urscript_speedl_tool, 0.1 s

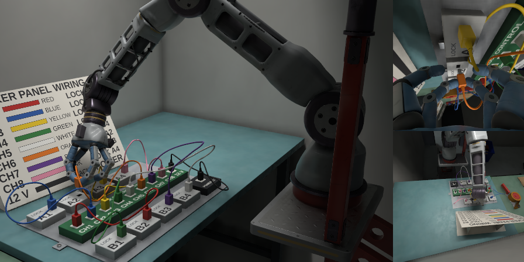R -291 484 1056, -13 82 -55, 89 -15 -43, 45, tips 18 -30 130, 18 31 129, -18 19 147, -18 -7 142. Base. Camera 533, 0 31 95, 100 -1 0

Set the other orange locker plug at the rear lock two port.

speedl(in_tool([0.006, -0.006, 0.013, 0.00, 0.00, -0.06]), a=5)
rq_move(164)
set_thumb([0.000, 0.000, 0.000])
set_index([0.000, 0.000, 0.000])
set_middle([0.000, 0.000, 0.000])
set_ring([0.000, 0.000, 0.000])
set_base([0.000, 0.000, 0.00])
